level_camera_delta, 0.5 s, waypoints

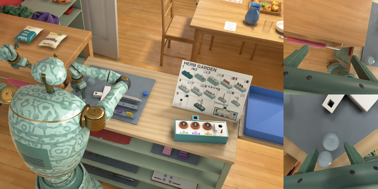R -364 1319 1288, 0 100 0, 67 0 -74, 66. L -684 1164 1350, 14 90 41, 95 -1 -31, 110. Base. Camera 1391, 1 72 70, 100 -2 0

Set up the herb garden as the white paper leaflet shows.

R500546501 B500500500
